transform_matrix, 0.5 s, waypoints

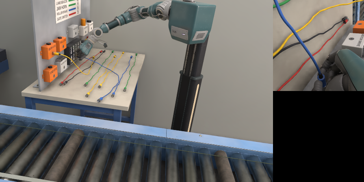R 455 -578 910, 38 -54 -75, 60 76 -25, 0, tips 19 38 104, 19 60 107, 6 45 62, -10 44 56, -22 42 51. Base. Camera 1139 989 1486, -56 -71 -43, -81 58 9
matrix: -0.706 0.597 0.381 0.455 0.352 0.763 -0.542 -0.578 -0.614 -0.249 -0.749 0.910; gripper: 0.000; thumb: 0.019 0.038 0.104; index: 0.019 0.060 0.107; middle: 0.006 0.045 0.062; ring: -0.010 0.044 0.056; little: -0.022 0.042 0.051
base: 0.000 0.000 0.000

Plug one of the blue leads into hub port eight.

matrix: -0.700 0.602 0.385 0.456 0.353 0.760 -0.546 -0.576 -0.620 -0.246 -0.745 0.909; thumb: 0.019 0.037 0.104; index: 0.019 0.061 0.107; middle: 0.006 0.045 0.063; ring: -0.011 0.044 0.055
